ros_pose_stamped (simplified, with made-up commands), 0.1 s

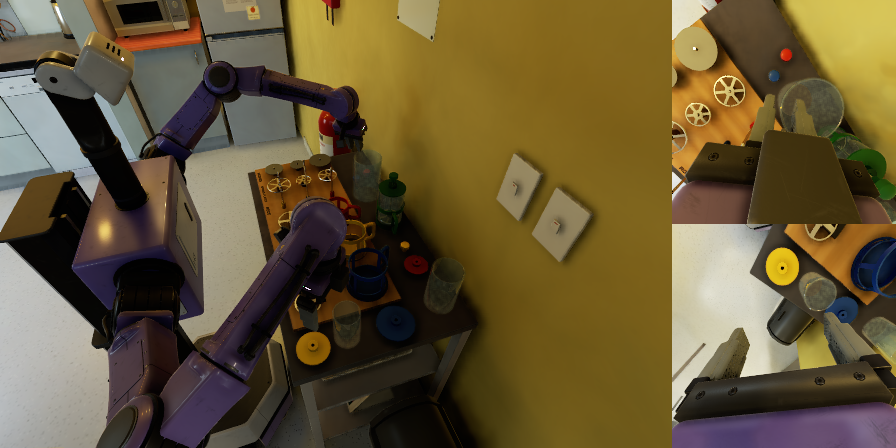R 390 -310 247, 0 0 -100, 70 71 0, 94. L 660 290 186, 30 30 -91, 71 -70 1, 24. Base. Camera 322 -675 818, 18 69 -70, 96 -29 -3
right_pose: {position: {x: 0.3902, y: -0.3099, z: 0.2472}, orientation: {x: -0.378, y: -0.926, z: -0.002, w: 0.002}}
right_gripper: {position: 0.0940}
left_pose: {position: {x: 0.6601, y: 0.2895, z: 0.1865}, orientation: {x: -0.900, y: -0.378, z: -0.200, w: 0.081}}
left_gripper: {position: 0.0240}
base: {forward: 0.0000, left: 0.0000, turn_left: 0.000}

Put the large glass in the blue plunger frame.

right_pose: {position: {x: 0.3899, y: -0.3096, z: 0.2472}, orientation: {x: -0.378, y: -0.926, z: -0.002, w: 0.002}}
left_pose: {position: {x: 0.6603, y: 0.2895, z: 0.1783}, orientation: {x: -0.900, y: -0.377, z: -0.200, w: 0.083}}
